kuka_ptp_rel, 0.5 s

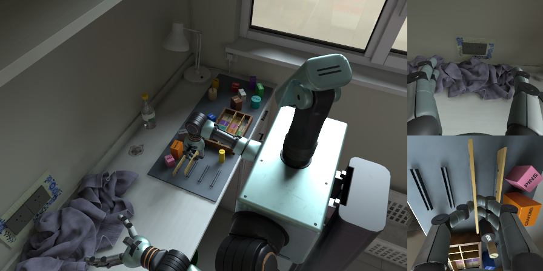R joints 8 10 96 10 -98 1, 479 -291 83, 9 0 -100, 100 1 9, 0, tips 0 -8 145, 12 7 147, -12 8 147. L joints -29 6 138 -3 -30 98, 481 247 316, 98 0 -19, 0 -100 0, 126, tips 0 75 145, 12 -74 147, -12 -74 147. Torso joints 810. Base. Camera 42 474 1210, 30 -60 -74, -90 -44 -1

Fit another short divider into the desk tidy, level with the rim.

R: PTP_REL {A1 -2.58, A2 16.62, A3 5.49, A4 15.05, A5 -2.01, A6 29.05}
R: SET_thumb({thumb_x 0.0, thumb_y 7.1, thumb_z -7.3})
R: SET_index({index_x 0.0, index_y -6.2, index_z -5.3})
R: SET_middle({middle_x 0.0, middle_y -7.2, middle_z -5.2})
